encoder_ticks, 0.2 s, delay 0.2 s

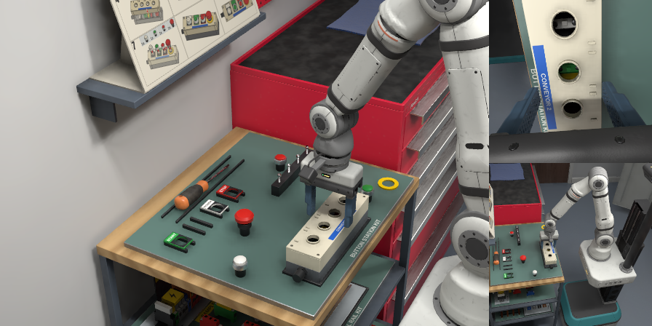R joints 14 12 137 -1 30 76, 392 -86 891, 1 -1 -100, 100 1 1, 70. Torso joints 462. Base. Camera -116 1024 1799, 45 -71 -54, -85 -52 -3
2211,2187,3612,2042,2388,2908,70,462,0,0,2048

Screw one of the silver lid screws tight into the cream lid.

2236,2216,3534,2047,2436,2620,22,462,0,0,2048
